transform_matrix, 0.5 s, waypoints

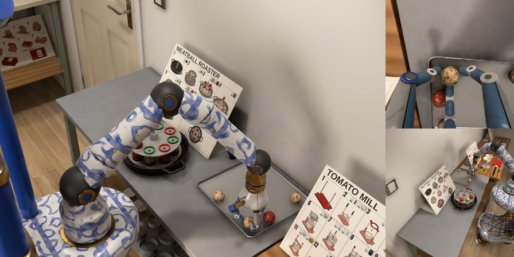R 517 -211 31, -1 2 -100, 43 90 1, 40, tips 0 -28 147, 25 15 147, -24 14 147. Base. Camera -262 -990 1235, 46 65 -61, 82 -58 0
matrix: -0.902 0.433 -0.009 0.517 0.432 0.901 0.018 -0.211 0.016 0.012 -1.000 0.031; gripper: 0.040; thumb: 0.000 -0.028 0.147; index: 0.025 0.015 0.147; middle: -0.024 0.014 0.147
base: 0.000 0.000 0.000

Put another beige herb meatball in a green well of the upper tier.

matrix: -0.901 0.433 -0.010 0.517 0.433 0.901 0.019 -0.211 0.017 0.013 -1.000 0.027; gripper: 0.018; thumb: 0.000 -0.018 0.144; index: 0.014 0.008 0.143; middle: -0.012 0.007 0.142
